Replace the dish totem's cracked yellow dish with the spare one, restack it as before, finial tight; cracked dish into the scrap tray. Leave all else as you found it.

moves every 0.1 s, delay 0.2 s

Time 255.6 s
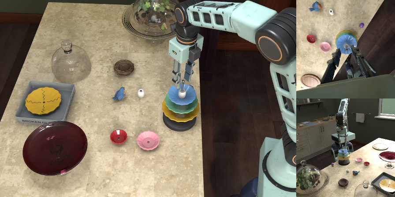C549 R526720466500600500575500566040e573620399

R468502470499500500540e490503489
R466515467499500500540
R467526468500500500540
R470534470
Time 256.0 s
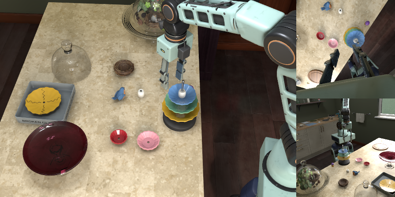C549 R515718456500600500575500566066e570621394

R475539476
R479545480
R486549486
R491551492
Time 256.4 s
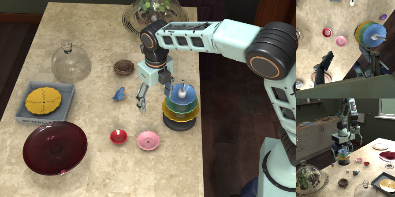C549 R502734443500600500575499566099e559626391

R495550496e473519501
R498547499
R500537500
R501526500
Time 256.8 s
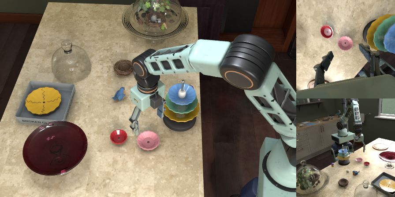C549 R498756440501600500575500566099e547634391

R501514500
R500505500
hold
hold
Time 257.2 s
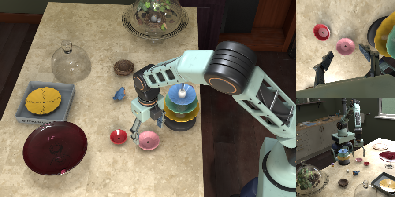C549 R499766440500600500575500566099e544637393

R500506500
R500513500
R500519500
R500521500
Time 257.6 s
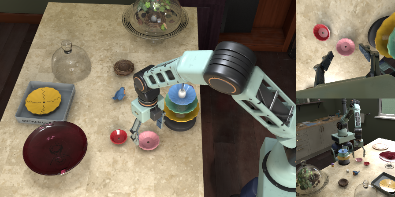C549 R498769439500600500575500566099e543639393

R500517499
R501511500
R501505500
hold
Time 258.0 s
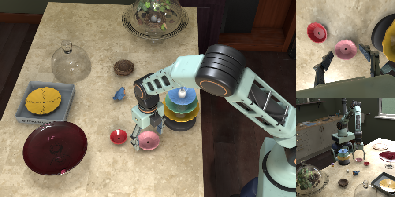C549 R498776439500600500575500566099e539642395

hold
R500500500500500500474
hold
hold
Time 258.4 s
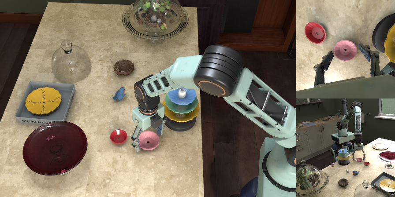C549 R499777439500600500575500566098e539642395

hold
hold
hold
hold
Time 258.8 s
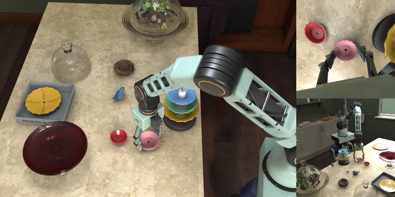C549 R499777439500600500575500566079e539642395

hold
R500492500
R500483500
R500471500
R500462500
R500454500
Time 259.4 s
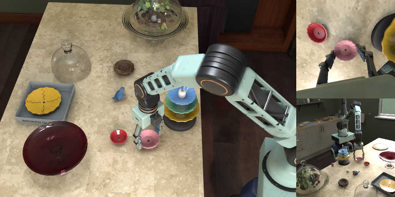C549 R499772439500600500575500566079e543639394

R500450501
R503449503e524482492
R507450506
R512452512
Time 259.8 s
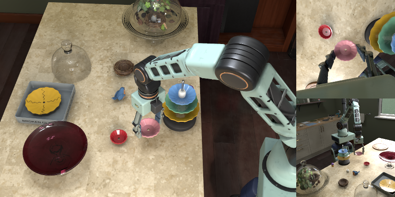C549 R499751440499600500575500566079e553630390

R517455518
R523462523
R528468528
R532475531
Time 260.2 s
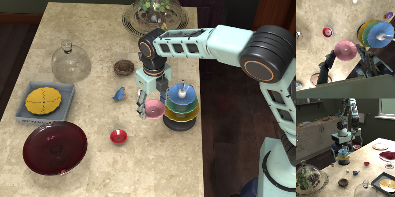C549 R505730446499600500575500566079e565623392

R533481532
R531486530
R528489528
R523494522
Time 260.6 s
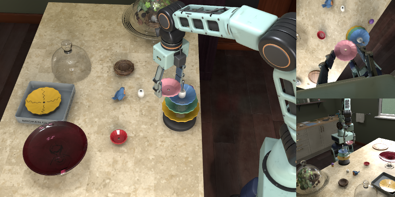C549 R519720460499600500575500566079e573620397

R516499516
R509505509
R504508504
R501506501
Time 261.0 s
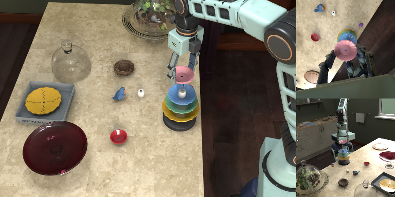C549 R528718468500600500575500566079e574620399

hold
hold
R500500500
hold
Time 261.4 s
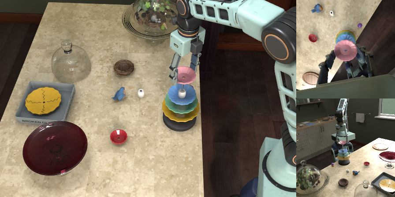C549 R528720469500600500575500566079e573620400

R500502500
R500503500
R500504500
R500504500
R500504501
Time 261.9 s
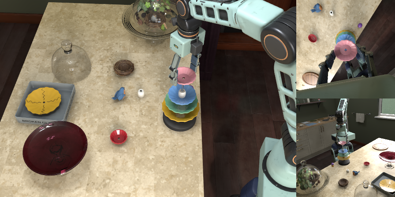C549 R528722469500600500575500566079e573620400

R500504500
R500504500
R500504500
R500505500
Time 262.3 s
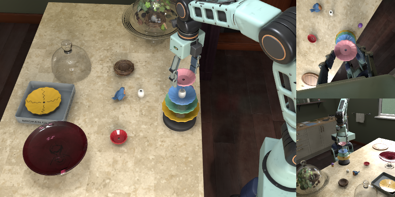C549 R528723469500600500575500566079e572621400

R500505500
R500504500
R500504500
hold
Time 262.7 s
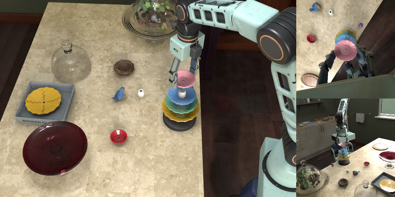C549 R528726469500600500575500566079e571621400

hold
hold
R500506500
R500512500e491504500
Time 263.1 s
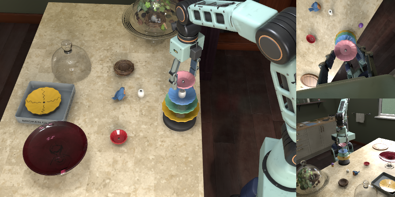C549 R528726469500600500575500566079e571621400

R500517500
R500519500
R501517500
R500510500
